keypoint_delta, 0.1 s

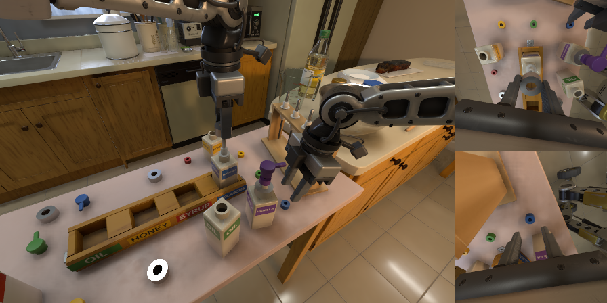R 149 352 285, -20 98 -4, 21 0 -98, 38. L -9 220 344, 0 100 0, 25 0 -97, 37. Base. Camera 424, 0 64 77, 100 0 0

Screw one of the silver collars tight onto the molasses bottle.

R500522500500500500500500500 L499500500499499508503499493 B500500500
